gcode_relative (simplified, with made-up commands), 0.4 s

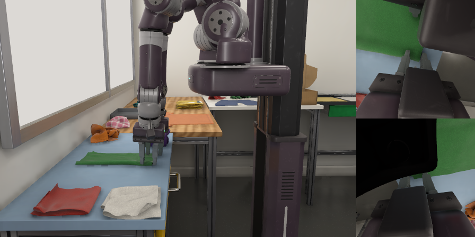R 275 -40 815, 5 2 -100, 100 -5 5, 34. L 285 60 818, 6 -18 -98, -100 4 -7, 30. Base. Camera 183 993 1136, 0 -98 -19, -100 0 -1

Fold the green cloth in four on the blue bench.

T1 G91 G1 X0.6 Y0.2 Z-2.1
T2 G91 G1 X-0.6 Y-0.4 Z-3.0
